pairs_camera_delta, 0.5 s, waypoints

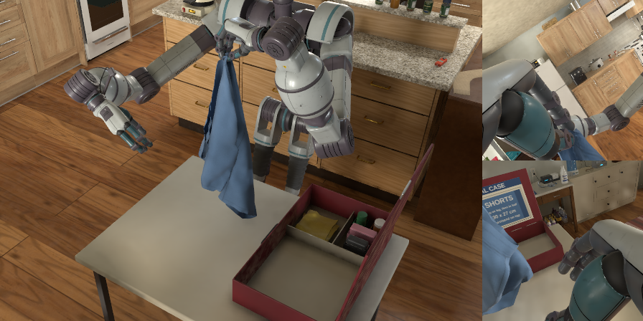R -316 -75 1706, 61 49 62, 31 58 -76, 60, tips 21 18 153, 30 98 154, 6 99 154. L -40 -310 1517, -41 43 81, 60 79 -11, 0, tips 22 -46 153, 31 -63 155, 7 -60 154. Base. Camera 1360, 1 -80 -60

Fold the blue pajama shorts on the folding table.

R: position x=+13 y=+7 z=-11 rotation rx=-0.1 ry=-3.9 rz=-2.3 grip=+1 thumb thumb_x=+0 thumb_y=+0 thumb_z=+0 index index_x=+0 index_y=-1 index_z=+0 middle middle_x=+0 middle_y=+0 middle_z=+0 | L: position x=+8 y=-7 z=+10 rotation rx=-2.5 ry=+11.9 rz=+7.3 grip=+1 thumb thumb_x=+3 thumb_y=-28 thumb_z=-12 index index_x=-2 index_y=+20 index_z=-9 middle middle_x=+0 middle_y=+8 middle_z=-4 | base forward=+0 left=+0 turn_left=+0.0
